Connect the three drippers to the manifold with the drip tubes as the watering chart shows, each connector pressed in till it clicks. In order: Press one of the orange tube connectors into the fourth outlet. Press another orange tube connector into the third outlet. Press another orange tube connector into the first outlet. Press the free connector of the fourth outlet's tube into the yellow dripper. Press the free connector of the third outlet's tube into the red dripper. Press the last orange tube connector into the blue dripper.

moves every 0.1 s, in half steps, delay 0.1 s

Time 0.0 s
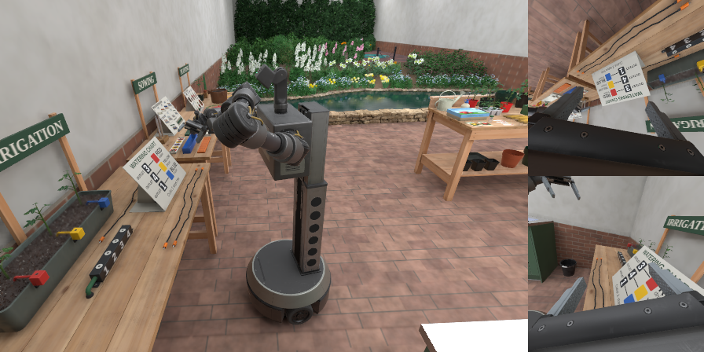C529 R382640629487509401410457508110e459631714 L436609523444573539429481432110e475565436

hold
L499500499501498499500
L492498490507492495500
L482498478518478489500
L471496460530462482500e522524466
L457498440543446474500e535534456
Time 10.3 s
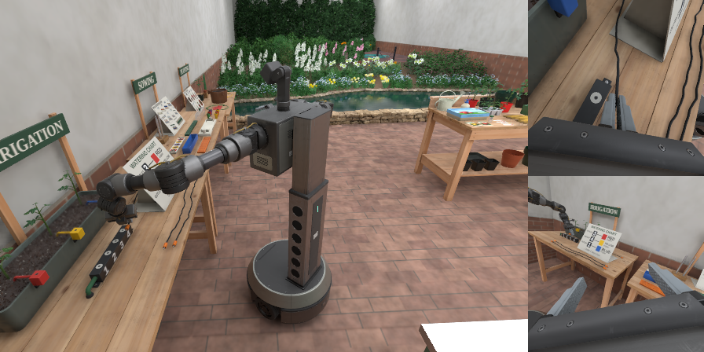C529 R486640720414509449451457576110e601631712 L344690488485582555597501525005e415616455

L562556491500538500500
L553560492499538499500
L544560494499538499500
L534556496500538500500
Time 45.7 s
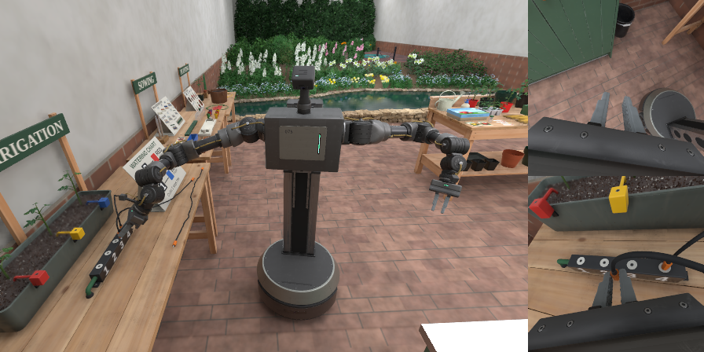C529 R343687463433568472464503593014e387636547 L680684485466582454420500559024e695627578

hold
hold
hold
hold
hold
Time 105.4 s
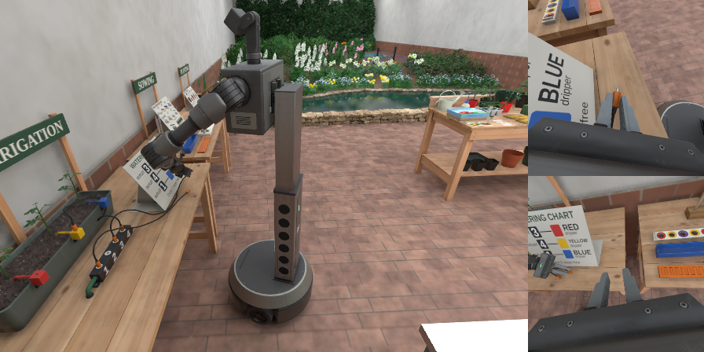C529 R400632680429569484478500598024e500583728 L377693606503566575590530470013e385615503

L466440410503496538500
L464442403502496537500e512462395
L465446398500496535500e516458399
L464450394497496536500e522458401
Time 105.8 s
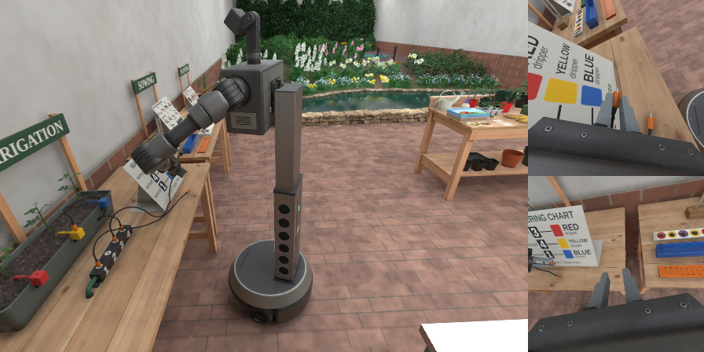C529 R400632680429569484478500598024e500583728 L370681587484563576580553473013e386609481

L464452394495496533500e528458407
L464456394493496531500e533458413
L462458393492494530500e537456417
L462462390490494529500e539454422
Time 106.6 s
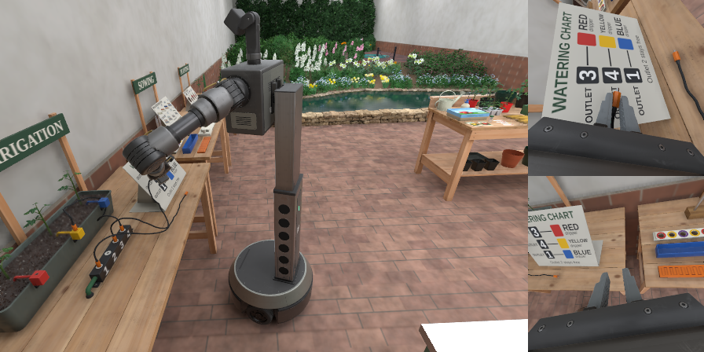C529 R400632680429569484478500598024e500583728 L355664544454558567554578469013e399591447

L463472386483494522500
L463474386483494522500
L462476387481494521500
L462478387480494519500
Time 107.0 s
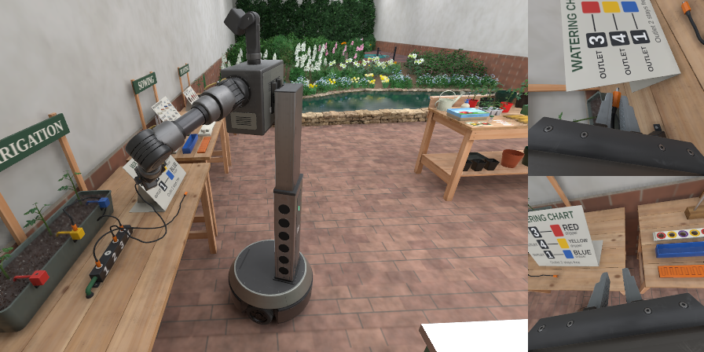C529 R400632680429569484478500598024e500583728 L348659521442558558543582461013e409582436

L462480384477494520500
L465484384475494518500
L463486383477494517500
L463488383475494515500
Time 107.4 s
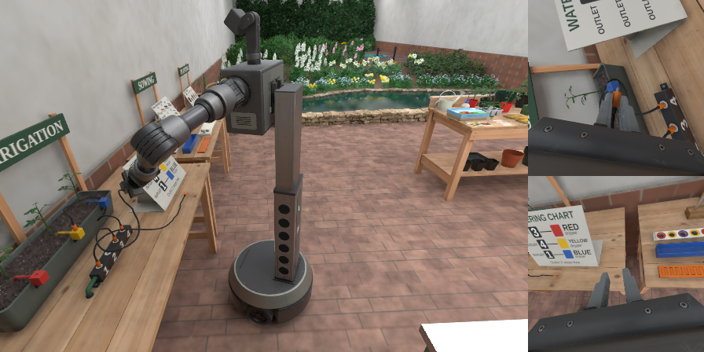C529 R400632680429569484478500598024e500583728 L340655497433558546534580450013e417575429

L463490383474494514500
L462492382472494513500
L462496384471494511500
L462498384468494509500
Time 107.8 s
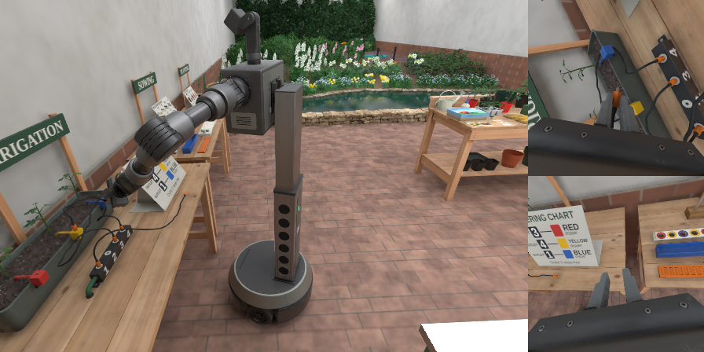C529 R400632680429569484478500598024e500583728 L333653474426558533528572437013e423570426

L462502382466494507500
L460504380465494506500
L459508382462494506500
L460512386460492502500
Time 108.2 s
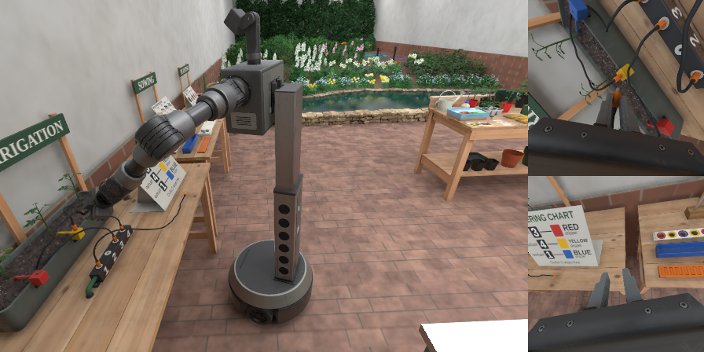C529 R400632680429569484478500598024e500583728 L325653450422560517527557423013e424569425

L464516391459492498500e476510511
L464518400459494495500e465512517
L465520411460494493500
L467524424460494491500
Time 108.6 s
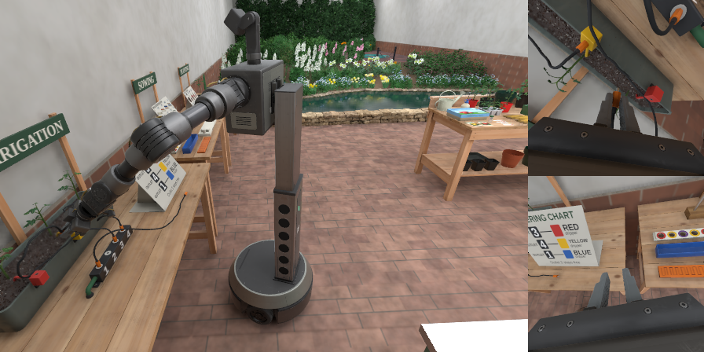C529 R400632680429569484478500598024e500583728 L317657428422563496531533411013e419571427

L470526438461494486500
L471524452462494485500
L479518470471496487500
L487512485481498491500
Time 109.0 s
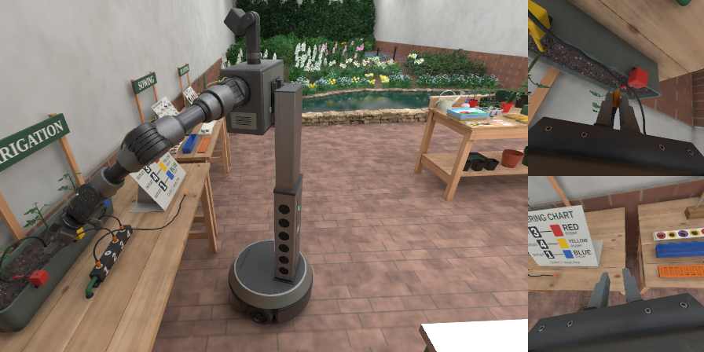C529 R400632680429569484478500598024e500583728 L311662416428566477536507407013e411576433

L494504495491498495500
hold
hold
hold
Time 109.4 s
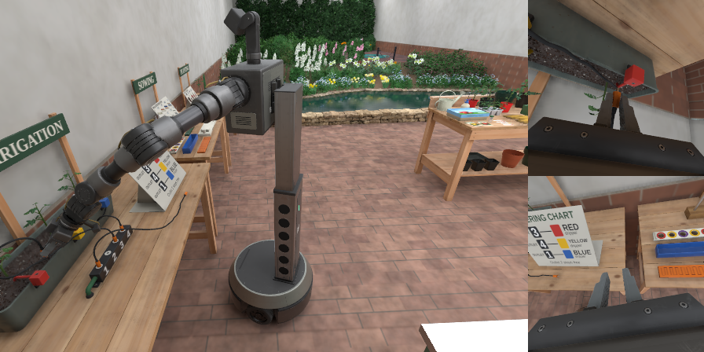C529 R400632680429569484478500598024e500583728 L310663415431567472537500407013e408577435

hold
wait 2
L501500501
hold
hold
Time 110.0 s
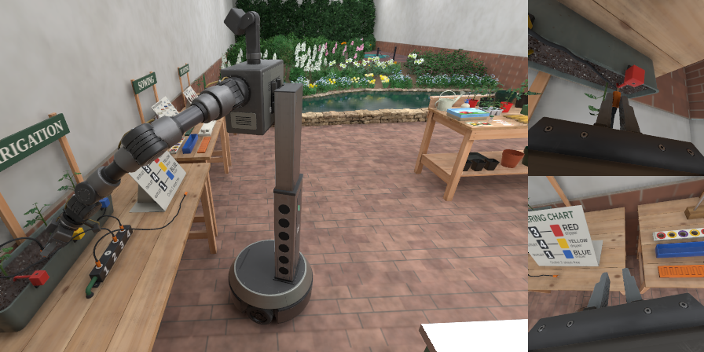C529 R400632680429569484478500598024e500583728 L310663415431567473537500407013e408577435

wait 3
L493504478499500501500
L487508458497500503500
L485514451
L487516458
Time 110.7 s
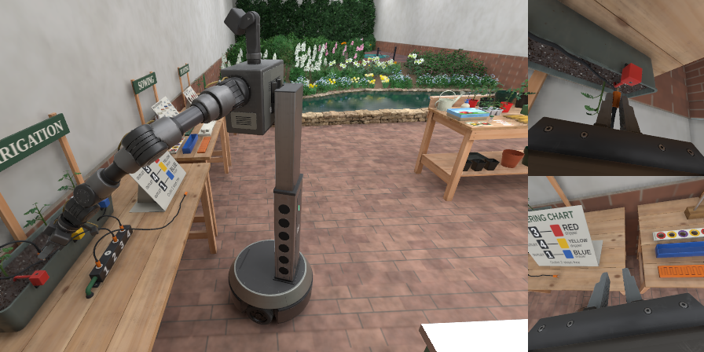C529 R400632680429569484478500598024e500583728 L309664411430566472537500407013e407579437

L490520467499500501500
L492520476
L497518489
L498514496
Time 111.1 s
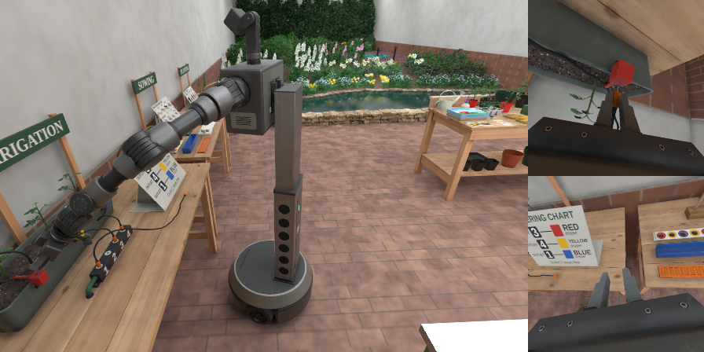C529 R400632680429569484478500598024e500583728 L306668404430565472537500407013e403585441

L501514499
L500514500
L500516500
L501520499
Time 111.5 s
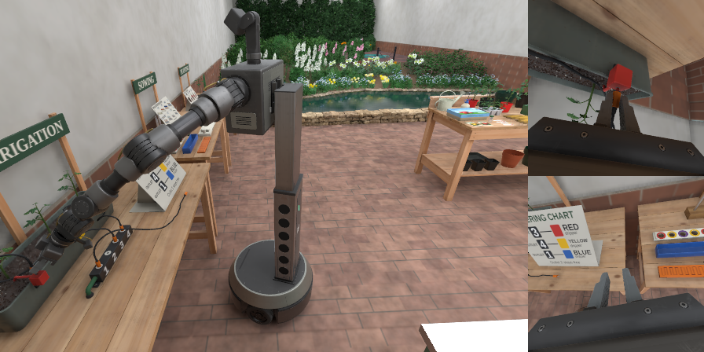C529 R400632680429569484478500598024e500583728 L306671404429565472537500407013e402588443

L501524499
L500526500
L500526500
L499526499
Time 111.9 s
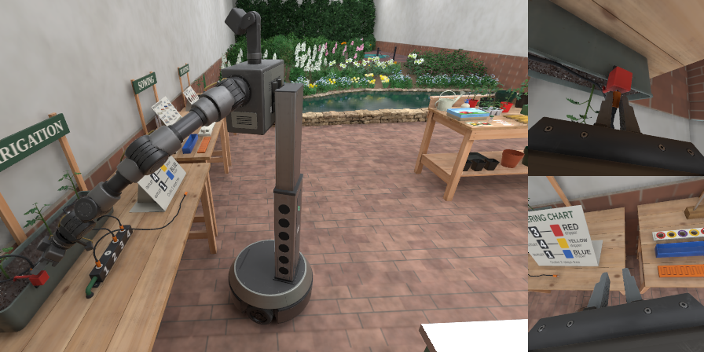C529 R400632681429569484478500598024e500583728 L306672404428563471537500407013e402591445

hold
L501520499
hold
hold
